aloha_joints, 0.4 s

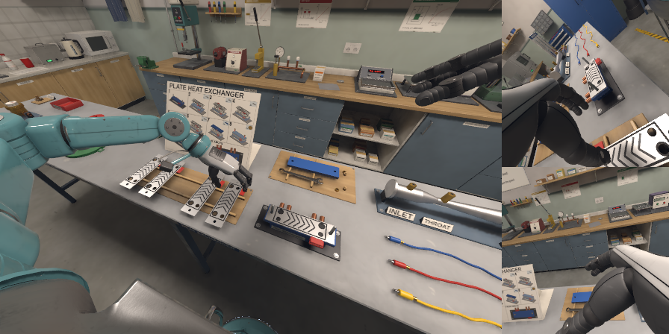R joints 95 45 -42 124 -103 87 -72, 455 -98 419, 14 78 -61, 97 -24 -9, 96, tips 15 -12 123, 21 106 124, 4 106 125. L joints 95 70 -96 116 113 -46 -47, 426 207 107, 8 -11 -99, -17 98 -12, 70, tips 15 -4 124, 21 -89 125, 4 -90 126. Torso joints 300. Base. Head 22 44. Camera 147 31 499, 67 27 -69, 38 -93 0
[1.650, 1.216, -1.677, 2.026, 1.976, -0.805, -0.822, 0.73, 0.015, -0.004, 0.124, 0.021, -0.089, 0.125, 0.004, -0.090, 0.126, 1.667, 0.794, -0.725, 2.162, -1.801, 1.514, -1.249, 1.00, 0.015, -0.012, 0.123, 0.021, 0.106, 0.124, 0.004, 0.106, 0.125, 0.300, 0.000, 0.000, 0.000, 0.385, 0.768]

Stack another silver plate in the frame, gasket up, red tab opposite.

[1.598, 1.140, -1.677, 1.868, 2.034, -0.980, -1.035, 0.73, 0.015, -0.004, 0.124, 0.021, -0.090, 0.125, 0.004, -0.090, 0.126, 1.667, 0.794, -0.724, 2.162, -1.800, 1.515, -1.249, 1.00, 0.015, -0.012, 0.123, 0.021, 0.106, 0.124, 0.004, 0.106, 0.125, 0.300, 0.000, 0.000, 0.000, 0.386, 0.768]
